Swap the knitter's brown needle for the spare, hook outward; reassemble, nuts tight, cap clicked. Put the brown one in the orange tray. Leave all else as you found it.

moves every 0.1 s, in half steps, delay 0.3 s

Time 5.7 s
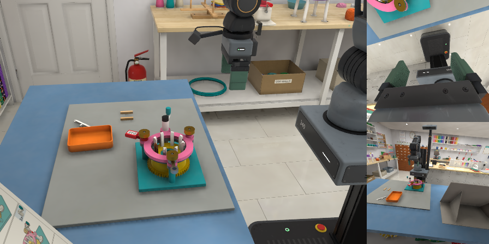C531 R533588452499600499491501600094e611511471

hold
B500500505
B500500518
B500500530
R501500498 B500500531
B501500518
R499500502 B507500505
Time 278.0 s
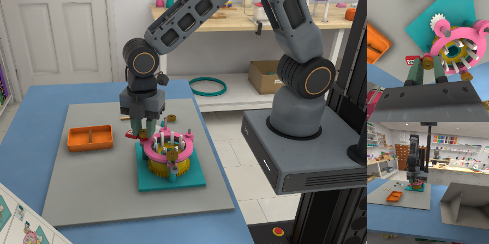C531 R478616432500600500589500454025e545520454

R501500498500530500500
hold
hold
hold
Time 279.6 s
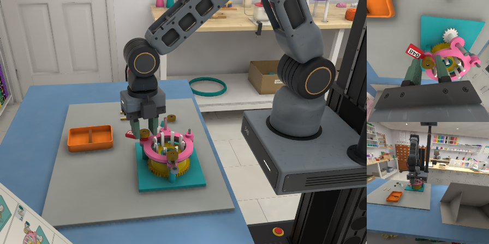C531 R478616431500600500586500552033e546520454

R500500500498374499500
R499500502500376500500
R499500502501376498500
R500500500501376498500
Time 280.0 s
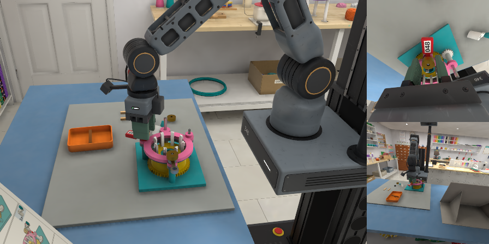C531 R479616431500600500501500600033e546520454

R500500500498376499500
R500500500498376499500
R500498500500374500500
R500498500500376500500
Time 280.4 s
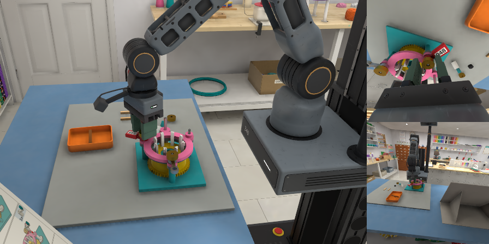C531 R478616431500600500423500564033e546520454

R500500500499376497500
R500500500499376497500
R500500500500374500500
R500500500500376500500
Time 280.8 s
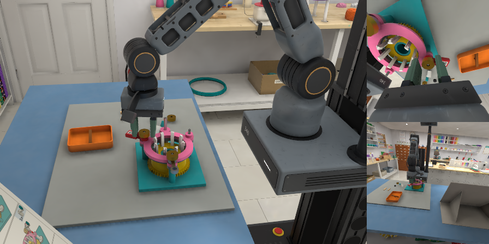C531 R479616431500600500402500479033e546520454

R500500500500384500467
R500500500498426499500
R502500501500470500500
hold
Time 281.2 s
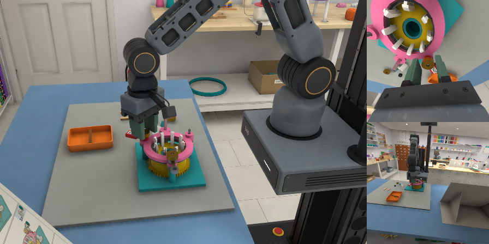C531 R479616431500600501445500416033e546520454

R500500500500500500500
hold
hold
hold
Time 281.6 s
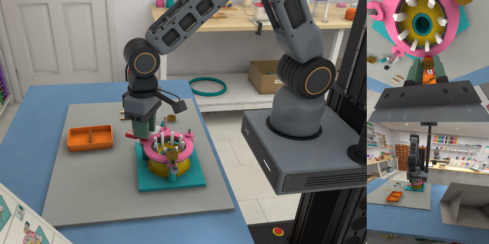C531 R479616431500600500466500406026e546520454

R500500500500546500500
R500500500500594500500
R500500500500614500500
R500500500502614501500
R500500500502616501500
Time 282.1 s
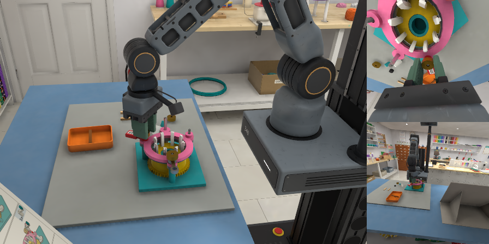C531 R479616431500600500446500416026e546520454

R500500500501616503500
R502500501499616502500
R502500501500616500500
R502500501500616500500
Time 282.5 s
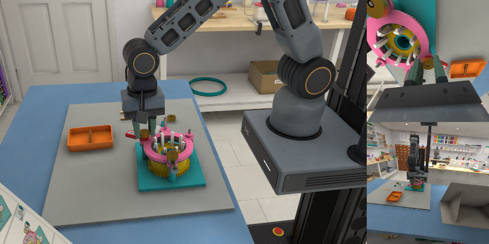C531 R478616431500600500400500493026e546520454

R502500501502616501500
R502500501502616501500
R502500501502616501500
R503500499500616500500
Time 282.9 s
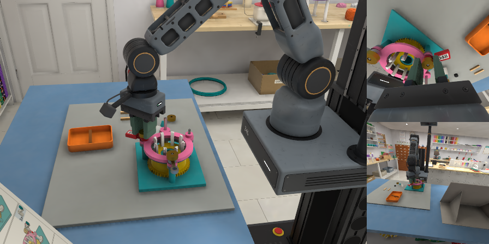C531 R478616431500600500428500569025e546520454

R503500499500616500500
R503498499502616501500
R503498499502616501500
R503498499500616500500
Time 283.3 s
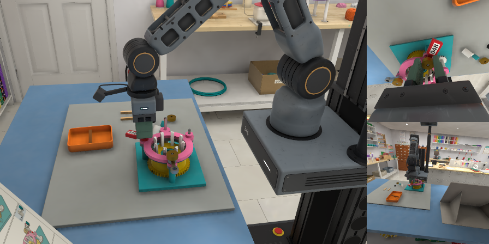C531 R478616432500600500503500600025e546520454

R503498499500610500500
R503498499500584500500
R503498499500558500500
R503498499500544500500
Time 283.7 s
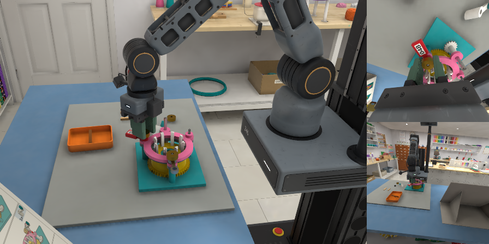C531 R478616432500600500575500566025e546520454

R503498499500542500500
R503498499500542500500
R503498499502540501500
R501498498502530501500
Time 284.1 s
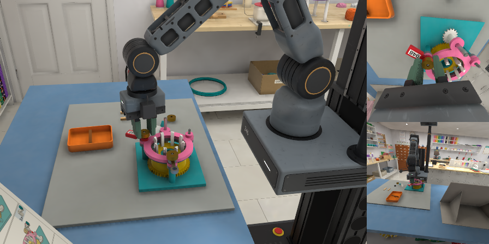C531 R478616432500600500593500538025e545520454

R501498498500520500500
R501498498499516502500
R501498498499514502500
R500500500500496500500
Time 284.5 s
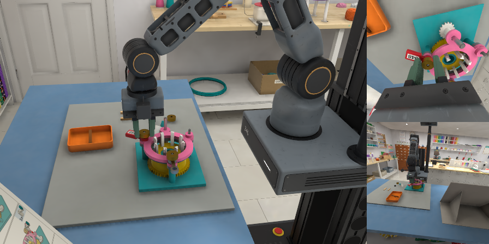C531 R478616432500600501599500513025e545520454

hold
hold
hold
hold
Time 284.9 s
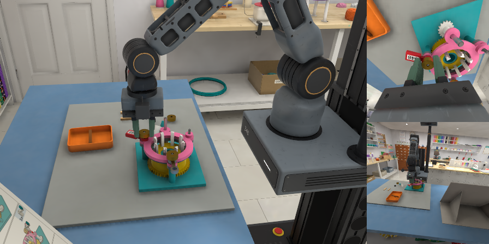C531 R478616432500600501599500511025e545520454

R500500500500498500510
R500500500500498500508
hold
hold
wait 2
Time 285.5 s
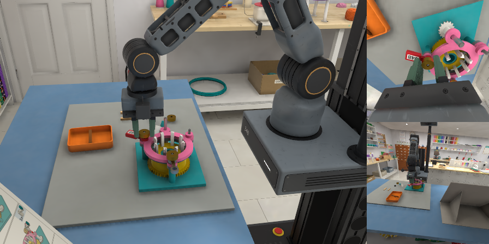C531 R478616432500600501599500512035e545520454

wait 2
R500490500
R501478503500496500505
R506458521500480500500
R510448544500460500500
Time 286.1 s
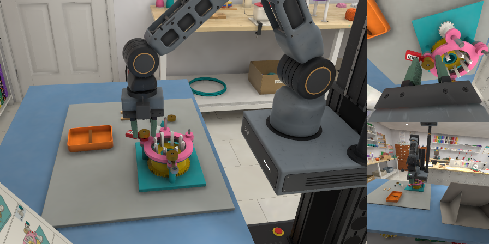C531 R478616432500600501599500512033e545520454

R518466565499438497500
R522498579499424497500
R523522586499418497500
R524530584500418500500
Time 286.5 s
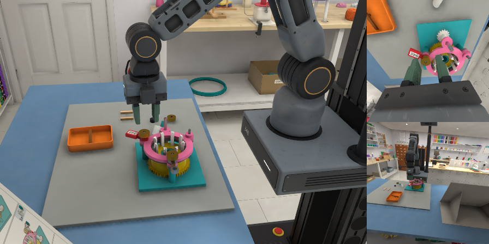C531 R481607440500600500592500538038e552516458

R525534582500418500500
R523536582500418500500
R522538584501418498500
R524538584501418498500
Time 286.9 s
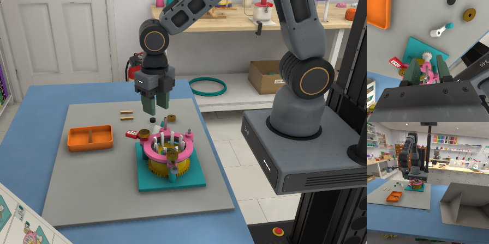C531 R485613457500600500555500583038e554515464

R525542582500420500500
R522544579498424499500
R517544567501436498500
R513542549501450498500
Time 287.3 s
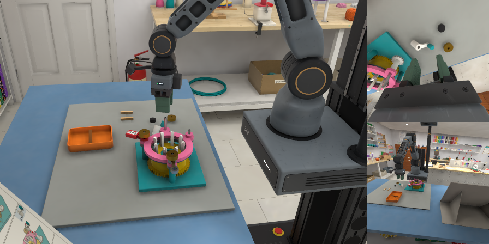C531 R490621475500600500500500600038e553515469

R508530526500472500500
R503516510
R500506500
hold
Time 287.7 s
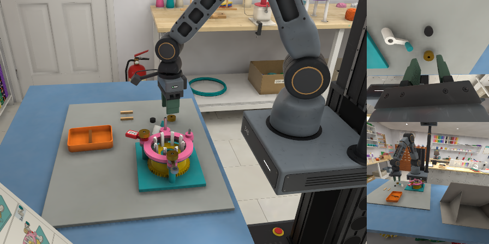C531 R493630486501600500465500594038e549518474

hold
hold
R503512499
R503526499
R503530499
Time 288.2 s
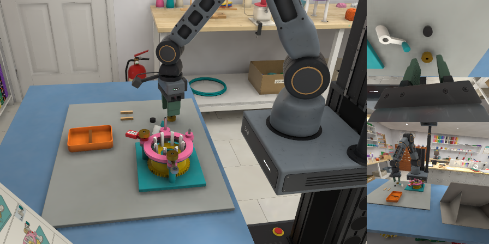C531 R493630486501600500464500593038e548518474

R503526499
R503516499
hold
hold
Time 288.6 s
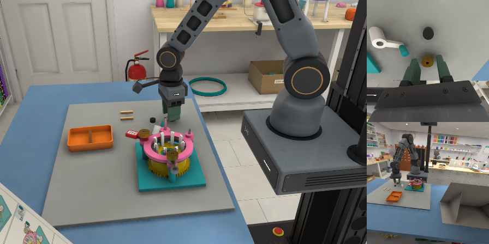C531 R493635486501600500465500593038e546519475

R500498500499500502462
hold
hold
hold
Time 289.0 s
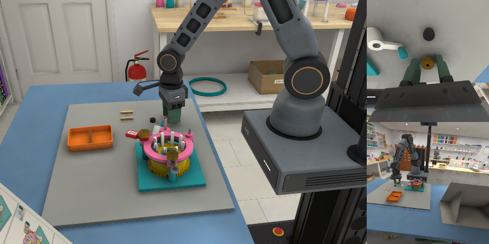C531 R493637486500600500464500593038e544520475

hold
hold
hold
hold
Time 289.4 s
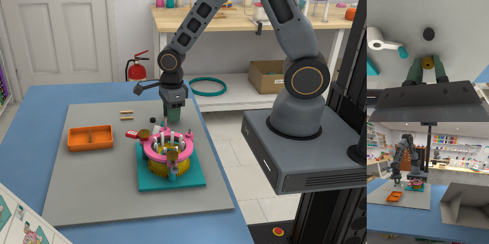C531 R493636486500600500465500593027e545520475

R500496500
R501488498500496500500
R503468484500474500500
R508450469500448500500
R513446456500426500500
R514454448501412498500
R514466446501404498500
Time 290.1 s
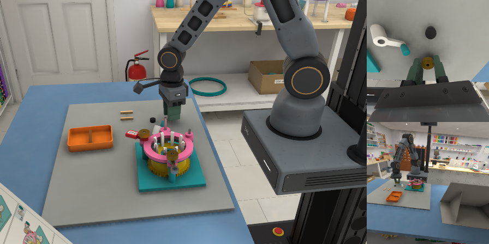C531 R494633484500600500458500591027e547519474

R515470444498402499500
R515472444498402499500
R515474444498402499500
R513476443498402499500
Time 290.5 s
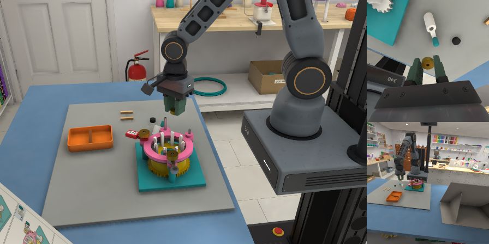C531 R497623473500600501410499543027e558513468

R516476442499402497500
R516476442501402498500
R516478442500400500500
R515478444498400499500
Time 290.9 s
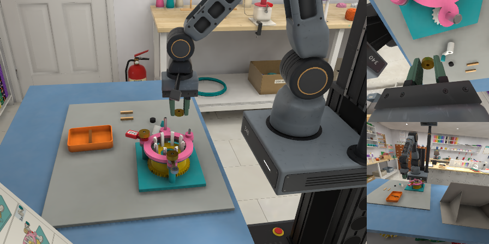C531 R500618461500600500404500473027e564512465

R515480444499402497500
R515482444499402497500
R515486444498404499500
R512494453498418499500
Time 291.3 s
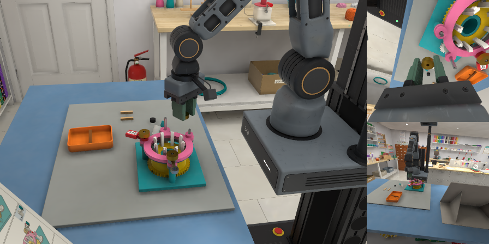C531 R503613450500600501438501421027e568511463

R508504465498438499500
R505508480498466499500
R502508494
hold
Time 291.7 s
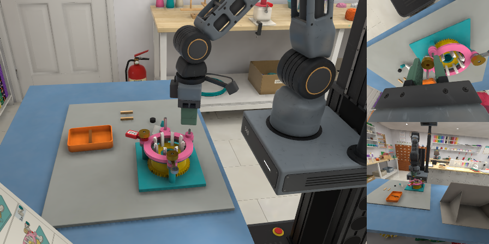C531 R507611438500600501506501400027e570511461

hold
hold
hold
R500502500
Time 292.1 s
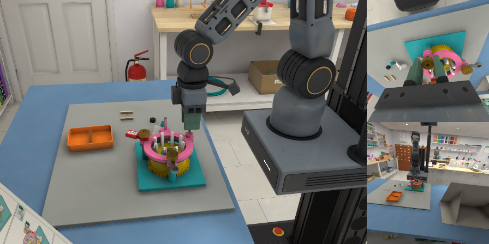C531 R507612436500600500516500401027e569511461

R497506501
R497510501
R498510499
R500508500
R502508501
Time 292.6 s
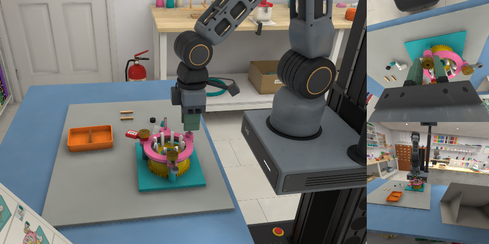C531 R507613436500600500515500401027e569511461

R502510501
R500508500
R500506500
hold
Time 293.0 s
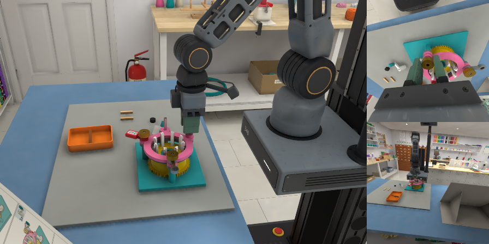C531 R507615436500600500515500401027e567511460

hold
R502502501500550500500
R500500500500600500500
R500500500502624501500
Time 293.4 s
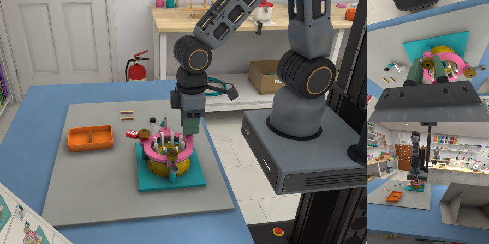C531 R506615436500600500515500401027e567511460

R500500500502626501500
R500500500502624501500
R500500500500624500500
R500500500502624501500
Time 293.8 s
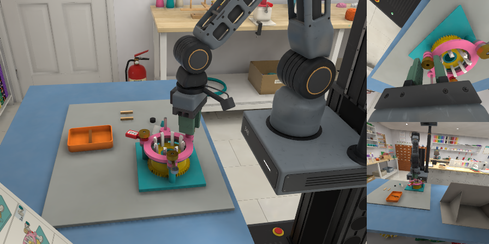C531 R506616436500600500450500413027e567511460

R500500500502624501500
R500500500502626501500
R500500500500624500500
R500500500501624503500
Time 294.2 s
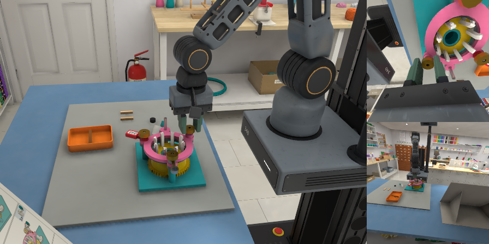C531 R507616436500600501400500496027e567511460

R500500500501624503500
R500500500501626503500
R500500500501624503500
R500500500501624503500
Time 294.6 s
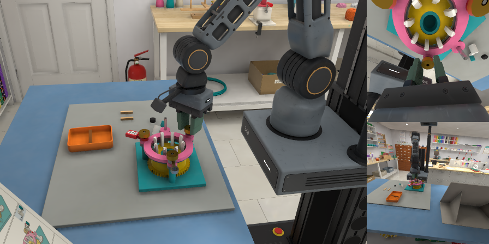C531 R507616436500600500427500568027e567511460

R500500500503624503500
R500500500504626501500
R500500500502626501500
R500500500502624501500
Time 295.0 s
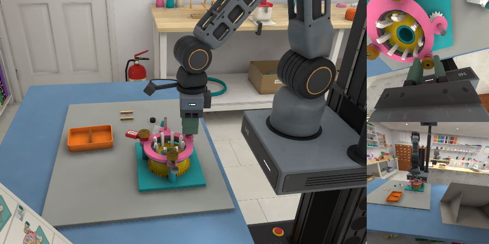C531 R507616436500600500507500600027e567511460

R500500500502624501500
R500500500502624501500
R500500500500624500500
R500500500499624502500
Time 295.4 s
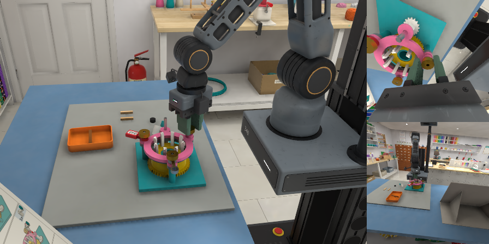C531 R507616436500600501583500556027e567511460

R500500500501626503500
R500500500501626503500
R500500500501618503510
R500500500501576503507
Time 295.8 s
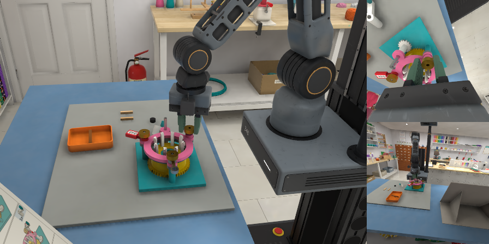C531 R507616436500600500592500460027e567511460

hold
hold
R500500500500500500500
R500500500500500500500
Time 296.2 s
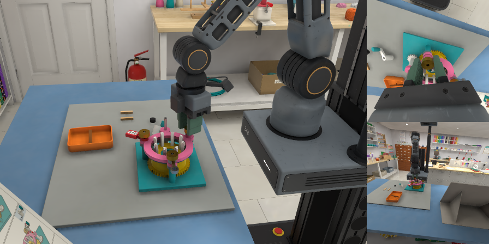C531 R507616436500600500556500417029e567511460

R500500500500492500500
R500500500500450500500
R500500500500404500500
R499500502500380500500
